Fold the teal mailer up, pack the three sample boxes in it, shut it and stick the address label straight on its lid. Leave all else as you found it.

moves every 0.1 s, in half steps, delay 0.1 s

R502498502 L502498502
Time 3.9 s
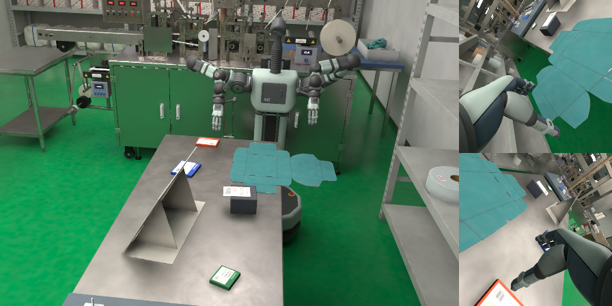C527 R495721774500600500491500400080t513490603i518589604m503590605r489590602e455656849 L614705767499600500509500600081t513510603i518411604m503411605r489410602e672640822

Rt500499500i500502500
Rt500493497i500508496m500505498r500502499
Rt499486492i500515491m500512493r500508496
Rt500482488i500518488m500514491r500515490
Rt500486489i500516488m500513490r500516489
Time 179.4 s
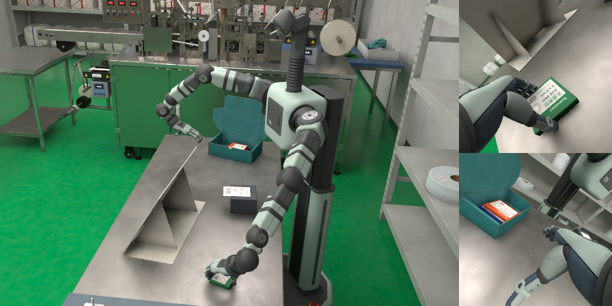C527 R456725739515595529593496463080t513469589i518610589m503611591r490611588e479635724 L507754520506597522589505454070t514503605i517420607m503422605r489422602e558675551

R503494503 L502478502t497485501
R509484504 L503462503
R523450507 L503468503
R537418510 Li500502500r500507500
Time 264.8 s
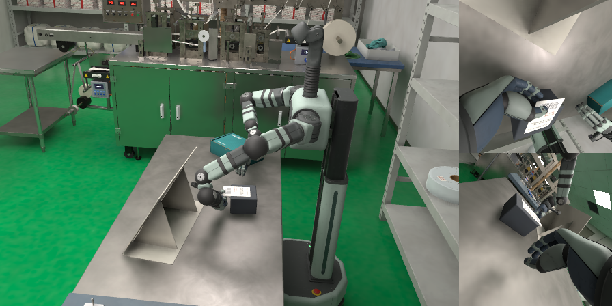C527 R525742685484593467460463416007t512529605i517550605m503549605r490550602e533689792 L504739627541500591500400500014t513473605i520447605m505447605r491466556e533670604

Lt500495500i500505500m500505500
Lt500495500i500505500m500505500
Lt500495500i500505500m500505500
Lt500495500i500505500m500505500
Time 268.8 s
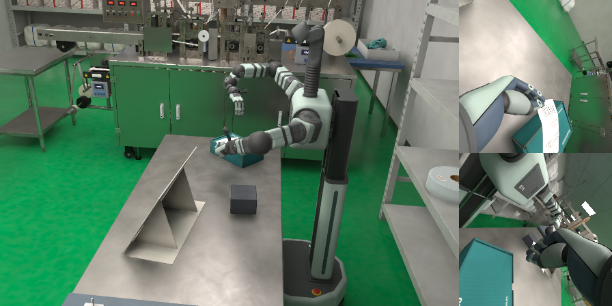C527 R519700766512592463528462412000t512537604i518544606m503542605r490542602e570655827 L496717709490505599569429510000t512461603i520457605m504457604r491464547e535665602

R412586519502474502500e378472398 L489500602506482528500
R424600509503474503500e389514403 L490500598504482528500
R436600504503474503500e403546412 L493498595504482528500
R463566502502482502500e443544446 L497500559502488517500
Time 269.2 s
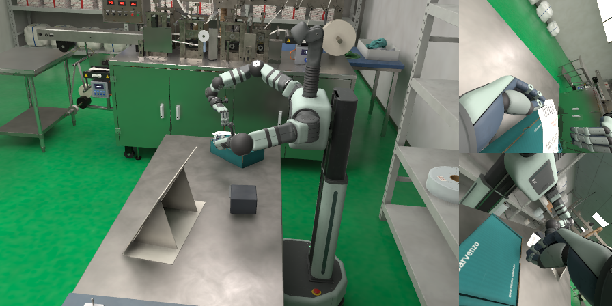C527 R501718770519592467544462419000t512537604i518544606m503542605r490542602e544649807 L493717731477500597580443519000t512461603i520457605m504457604r491464547e521676623

R488526499 L499500522
Lt501492497
L505498495
hold
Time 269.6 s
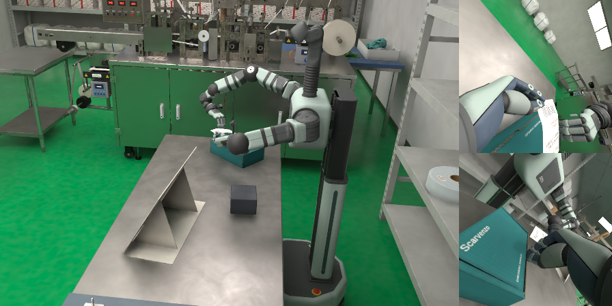C527 R498724771520593468549462422000t512537604i518544606m503542605r490542602e538654801 L492717736474498596582447521000t512461603i520457605m504457604r491464547e518681633

hold
R498500498 L498500498
R498500498 L499500496
R500498498 L499500494
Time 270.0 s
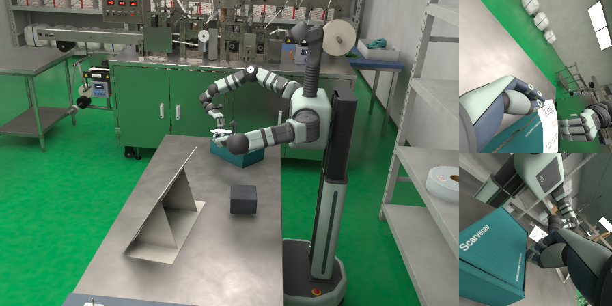C527 R497724770520593468549462421000t512537604i518544606m503542605r490542602e537654801 L492718736474498596582447521000t512461604i520457605m504457604r491464547e518681633

hold
hold
hold
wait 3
B499499501
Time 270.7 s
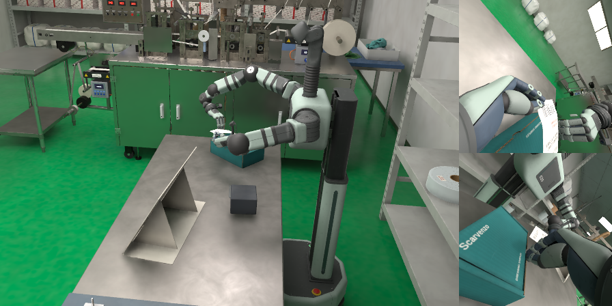C527 R497724770519593468549463421000t512537604i518544606m503542605r490542602e537654800 L492718736474498596582447521000t512461604i520457605m504457604r491464547e518681633

B493494506
B483485515
R508498502500500500500 L508496502500500502500 B471474526
R511496505t500504498 B462466533
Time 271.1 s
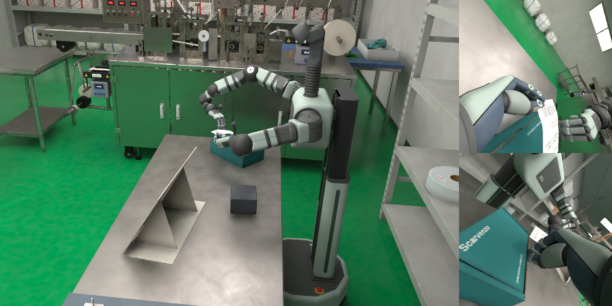C527 R499724770521593469551463423000t512537604i518544606m503542605r490542602e539654801 L494718735471498596581447524000t512461604i520457605m504457604r491464547e523681633

L511496507 B457461538
B456459540
B458461539
B463466534
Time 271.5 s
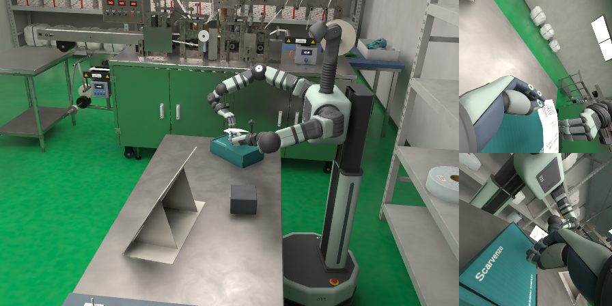C527 R513724774524593471560463429000t512537604i518544606m503542605r490542602e547654808 L512717738460498592579448533000t512461604i520457605m504457604r491464547e548681639

B471474526
Rt501504499 B482483517
B493494507
hold
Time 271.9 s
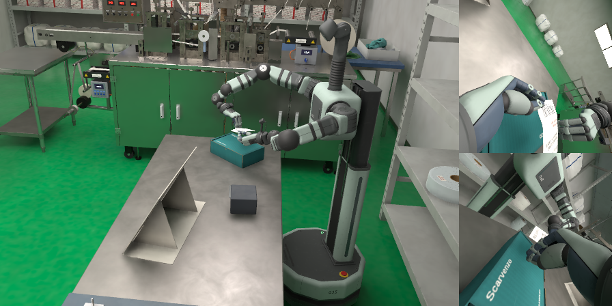C527 R520724776526593473564463433000t512537604i518544606m503542605r490542602e552655812 L522717741454498589576448538000t512461604i520457605m504457604r491464547e568681645

hold
hold
hold
hold
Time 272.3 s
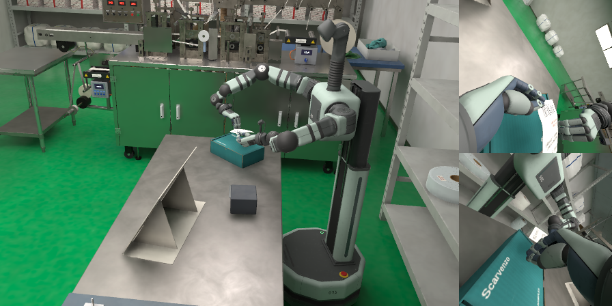C527 R519724775526593473564462433000t512537604i518544606m503542605r490542602e552655812 L521718740454498589576448538000t512461604i520457605m504457604r491464547e568681645

hold
hold
hold
hold
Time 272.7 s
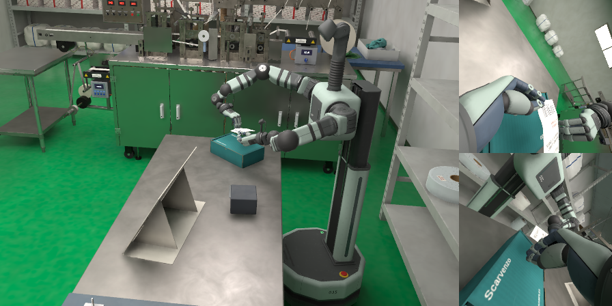C527 R519724775526593473564462433000t512537604i518544606m503542605r490542602e552654813 L521718740454498589576448538000t512461604i520457605m504457604r491464547e568681645

L504500501500500502500
L505510503494500515500
L507522504491500529500
L507530504488498534500
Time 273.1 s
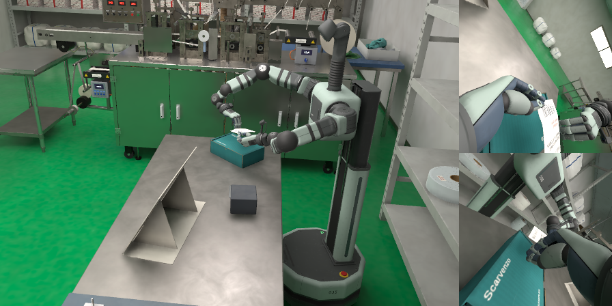C527 R519724775526593473564462433000t512537604i518544606m503542605r490542602e552654813 L522719741455498589580454539000t512461604i520457605m504457604r491464547e568682647

L507528504488498534500t502490496
R507500495 L507524504490498533500t501492497
R514502491 L508520502491498529500
R525508481 L506512501494498517500e511540513
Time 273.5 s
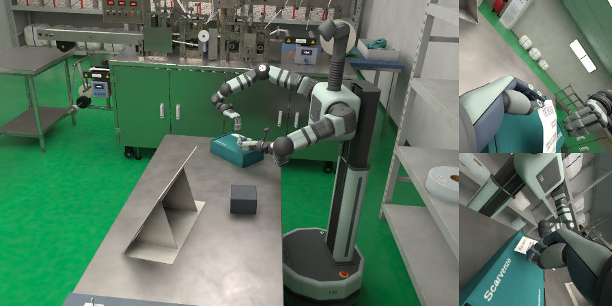C527 R520724775526593473564462433000t512537604i518544606m503542605r490542602e552654813 L523725742455495589588477542000t512461604i520457605m504457604r491464547e566693656

R535512471 L504504499499498506500e511524496
R542514469 Le506510493
R542516469
R542516469 L502500498
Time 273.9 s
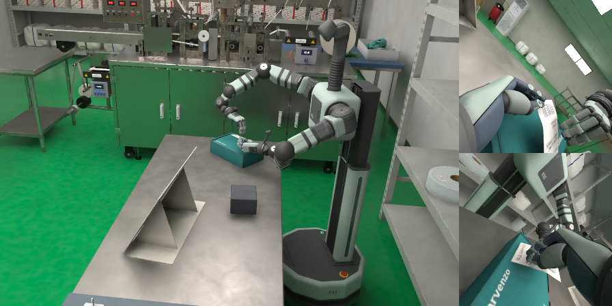C527 R527727770526593473564463433000t512537604i518544606m503542605r490542602e554654816 L523727742455495589588482544000t512461604i520457605m504457604r491464547e568699657

R540516470
R525510481
R510502492
hold
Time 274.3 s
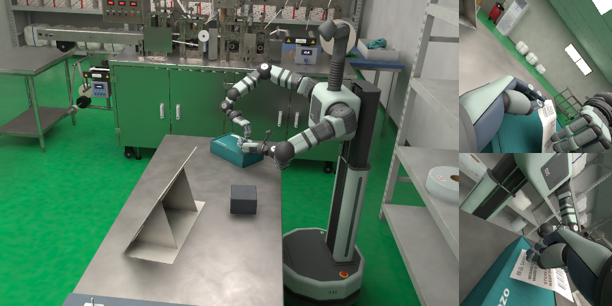C527 R533730765526593473564463433000t512537604i518544606m503542605r490542602e555656820 L523727742455495589588482544000t512461604i520457605m504457604r491464547e568699657

hold
hold
hold
R504498499
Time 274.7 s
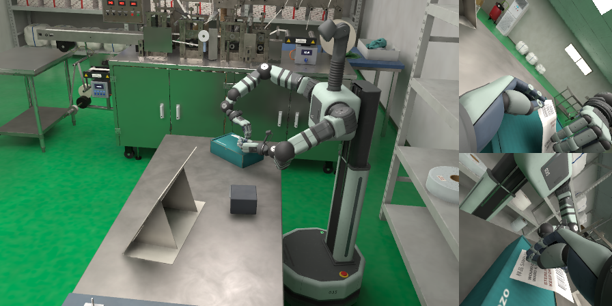C527 R533730765526593473564462433000t512537604i518544606m503542605r490542602e555656820 L523727742455495589588482544000t512461604i520457605m504457604r491464547e568699657

L504496499
R504498499
hold
hold
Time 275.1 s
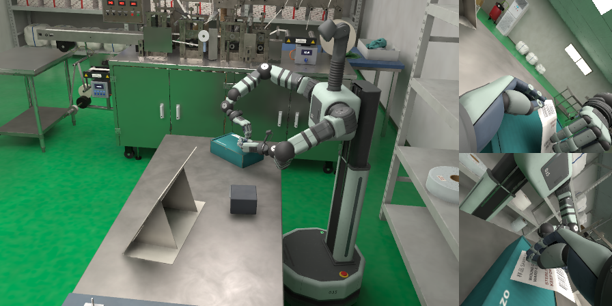C527 R533730765526593473564462433000t512537604i518544606m503542605r490542602e556656820 L523727742455495589588482544000t512461604i520457605m504457604r491464547e568699657

hold
R502510490 L504502501
R504522482502500500500 L506504501
R504526481 L506504501
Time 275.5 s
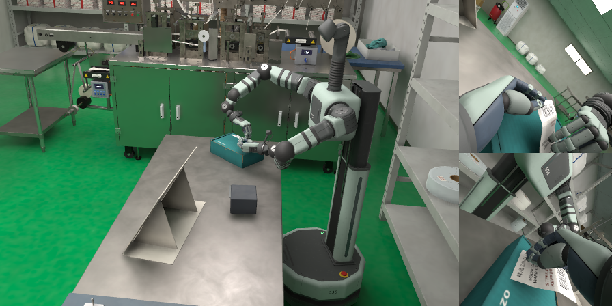C527 R533732764526593473564462433000t512537604i518544606m503542605r490542602e555656820 L524727742455495589588482544000t512461604i520457605m504457604r491464547e568699657

R504524484 L504502501
R504520491
R503516497t501508497i500495498m501498499 Lt501493498i499504499m501503499
Rt502517492i499488495m501494497 Lt501497499i500502500m501501500
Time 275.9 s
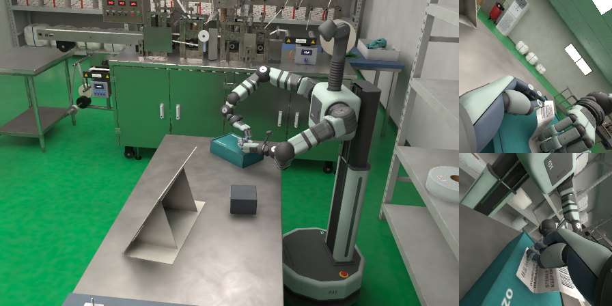C527 R533736761526593473564463433000t512539603i518545606m503542606r490542602e554659818 L524728743455495589588482544000t512461604i520457605m504457604r491464547e568700658

Rt504525485i498481491m501491495 Li500502499r500501501
R504512501 Lm500502499
Lr500501502
Rt505524486
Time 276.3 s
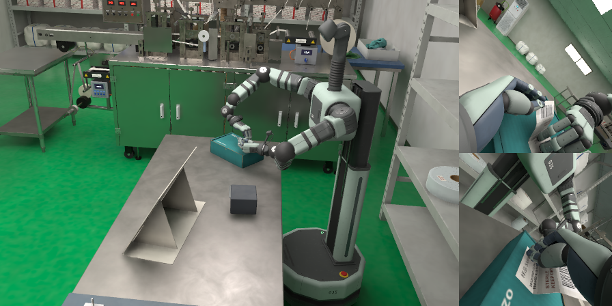C527 R534736761526593473565463433000t512543602i517544605m504542604r490542602e553660818 L524728743455495589588482544000t513462604i520456605m505456605r491465548e568700658

Ri499482491
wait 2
Rt505523486
Rt503516491i499487494m500494498 L500500500
Rt502508495i500492497m499496499
Rt501499499i501497500m499499501
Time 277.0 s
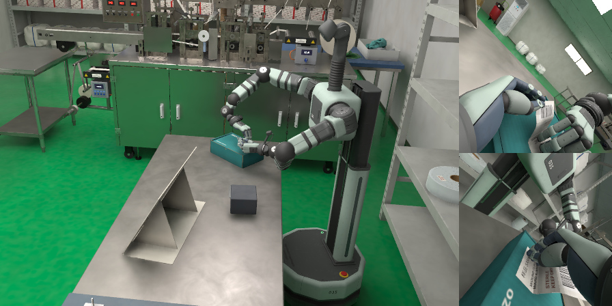C527 R534736761526593473564463433000t511543602i517544606m503542604r490542602e553660818 L524728743455495589588482544000t513462604i520456605m505457605r491465549e568700658

Rt502509495i501491497m500497499
Rt504520489i499484493m501494498
Rt504524486i498483491m501492497 Lt500498499i499501499m500501499
Ri499483491 Lt500501500i500501500m500501500
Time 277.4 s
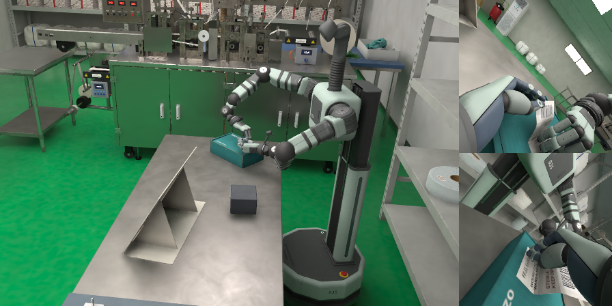C527 R534736761526593473564463433000t510542601i515544606m502542604r490542602e554660818 L524728743455495589588482544000t513462604i520456605m505457605r491465549e568700658

Li500499500m500499500
Rt507522487 Lt500501500
Rt506521488 Lt500501500i500498500m500498500
Lm500498500
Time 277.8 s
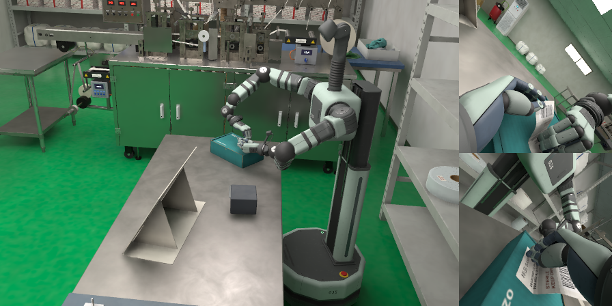C527 R534736761526593473564463433000t510545601i517541604m501542604r490542602e553660818 L524728743455495589588482544000t513464604i520455605m505456605r491465549e568700658

Rt505517490i499487494m502493497 Lt500506500i500495500m500494500
Rt503509495i500492497m502495498 Lt500510500i500492500m500489500r500501503
Rt502501499i501497500m502498500 Lt500512500i500489500m500485500r500501504
Rt501494501i501500500m502499500 Lt500509500i500490500m500487500r500501504
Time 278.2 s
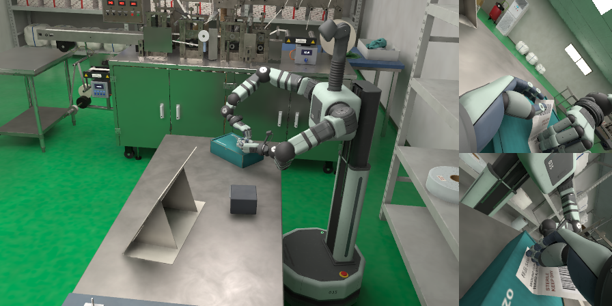C527 R533736761526593473565463433000t511546601i519542605m502542604r490542602e553660818 L524728743455495589588482544010t513471604i520449605m505448604r492465551e568700658

Rt500495501 Li499492500m500490500r500500503
Li499497500r500500502
Rt499497501i500499500 Li500502500r500500502
Rt499497500 Lm501499501
